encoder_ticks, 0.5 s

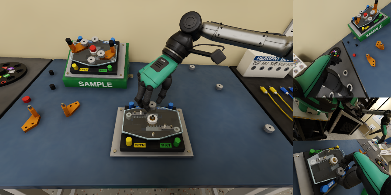R joints 111 56 -98 101 132 -74 -71, 455 -138 72, -1 3 -100, -35 93 3, 31, tips 15 24 124, 23 70 125, 7 70 125, -10 40 66, -21 39 59. L joints 56 84 -23 116 83 -77 20, 496 346 154, 0 0 -100, -99 17 0, 96, tips 15 12 123, 21 -106 124, 4 -106 125, -13 -107 122, -28 -104 102. Torso joints 179. Base. Head -16 32. Camera 176 -24 377, 69 -23 -69, -26 -96 6
3316,2685,935,3201,3545,1204,1235,31,15,24,124,23,70,125,7,70,125,-10,40,66,-21,39,59,2689,3000,1784,3373,2987,1177,2281,96,15,12,123,21,-106,124,4,-106,125,-13,-107,122,-28,-104,102,179,0,0,2048,1870,2411

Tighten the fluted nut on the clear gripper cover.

3314,2682,934,3199,3544,1206,1237,31,15,24,124,23,70,125,7,69,125,-10,40,66,-21,39,59,2689,3000,1784,3372,2987,1177,2281,96,15,12,123,21,-106,124,4,-106,125,-13,-107,122,-28,-104,102,179,0,0,2048,1868,2411
